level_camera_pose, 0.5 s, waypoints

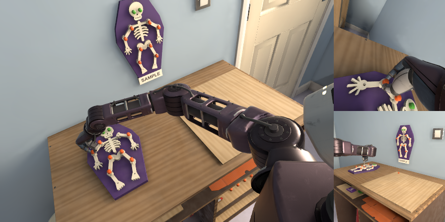R -375 595 433, 0 100 0, -99 0 13, 4, tips 12 27 105, 13 50 106, 5 37 60, -8 34 53, -18 33 48. Base. Camera 640, -9 69 72, 99 13 0
R406649358500600500401500513004t500500500i500500500m500500500r500500500l500500500 B500500500

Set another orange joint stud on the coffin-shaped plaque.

R406648358500600500401500512022t500488500i500512499m500500502l500500501
